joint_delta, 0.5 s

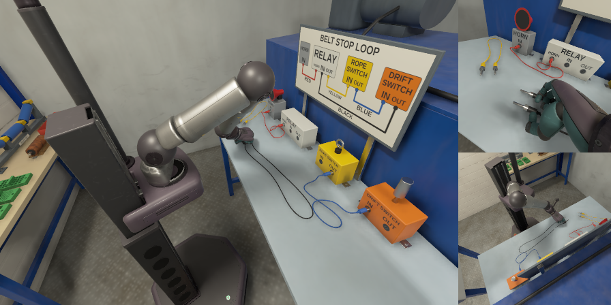R joints 28 63 49 127 25 -49 -25, 489 161 17, 15 38 -91, 98 -19 8, 12, tips 17 28 106, 17 66 108, 6 43 74, -10 40 66, -21 39 59. Torso joints 725. Base. Camera 0 -566 652, 37 69 -62, 83 -55 -11

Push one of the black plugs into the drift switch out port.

R484528483481507507503501t500500500i500500500m500500500r500500500l500500500 B500500500
